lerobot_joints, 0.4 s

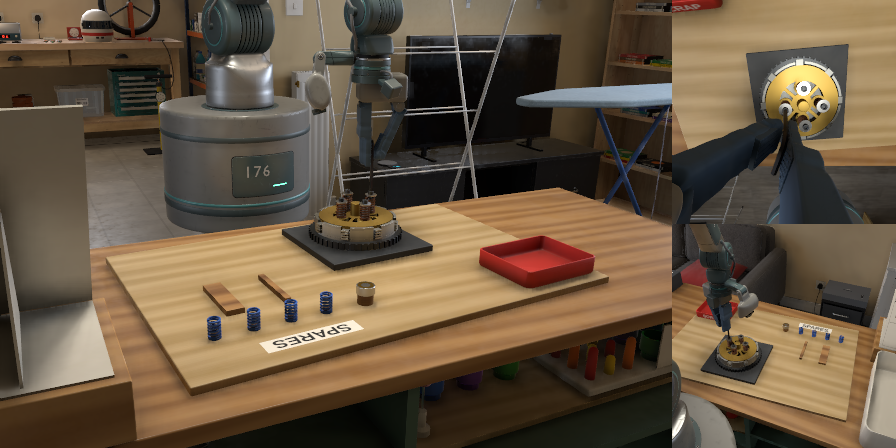R joints -8 28 122 0 30 -150, 478 66 165, 1 0 -100, -36 -93 0, 4. Torso joints 248. Base. Camera 1462 -563 431, -82 47 -32, 49 87 1
{"j1.pos": -8.5, "j2.pos": 27.5, "j3.pos": 121.8, "j4.pos": 0.0, "j5.pos": 30.2, "j6.pos": -150.2, "grip.pos": 4, "t1.pos": 248.5, "forward.pos": 0.0, "left.pos": 0.0, "turn_left.pos": 0.0}

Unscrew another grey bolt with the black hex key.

{"j1.pos": -8.7, "j2.pos": 26.9, "j3.pos": 120.2, "j4.pos": -0.3, "j5.pos": 32.5, "j6.pos": -121.0, "grip.pos": 0, "t1.pos": 248.5, "forward.pos": 0.0, "left.pos": 0.1, "turn_left.pos": 0.0}
